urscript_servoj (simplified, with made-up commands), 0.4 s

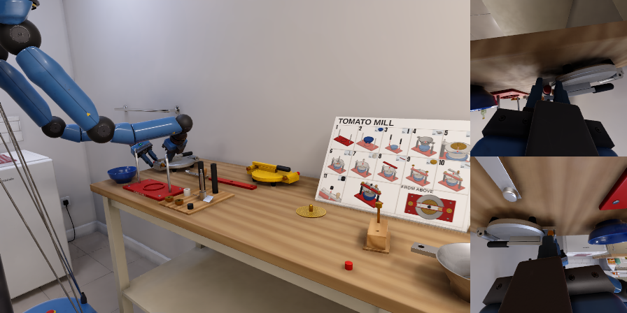R joints 12 26 68 42 -98 77, 594 -174 83, 5 67 -74, -99 -5 -12, 0. L joints -10 22 64 47 -69 78, 599 -32 41, 19 -72 -66, 94 -6 33, 26. Torso joints 767. Base. Camera -222 -1416 403, 69 69 -22, 70 -71 -5
right: servoj([0.2106, 0.4592, 1.1848, 0.7366, -1.7122, 1.3431])
right: rq_move(255)
left: servoj([-0.1772, 0.3882, 1.1088, 0.8181, -1.2030, 1.3582])
left: rq_move(185)
set_torso([0.767])
set_base([0.000, 0.000, 0.0000])

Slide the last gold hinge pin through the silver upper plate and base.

right: servoj([0.1972, 0.4718, 1.2841, 0.6144, -1.7340, 0.9052])
left: servoj([-0.1758, 0.3864, 1.1173, 0.8173, -1.2082, 1.3622])
left: rq_move(186)
set_base([0.000, 0.000, -0.0002])
